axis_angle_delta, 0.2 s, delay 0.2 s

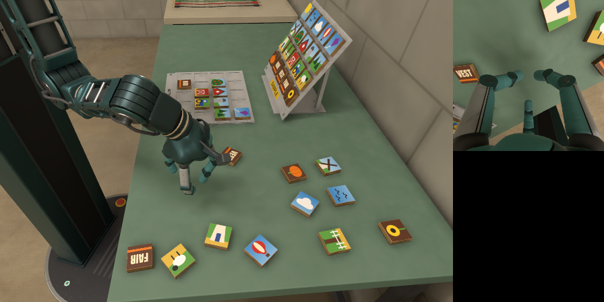R 427 -77 882, 4 0 -100, -79 -61 -4, 52, tips 0 -20 152, 17 10 152, -55 32 153. Base. Camera 603 -464 1378, -19 70 -69, 96 27 1

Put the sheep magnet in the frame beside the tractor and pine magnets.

position: 2.9 -11.2 -0.4; rotation: -0.01 0.18 -0.98 7.7; gripper: 5.3; thumb: 0.0 0.1 0.0; index: 0.0 0.0 0.0; middle: 0.0 0.0 0.0
base: 0.0 0.0 0.0
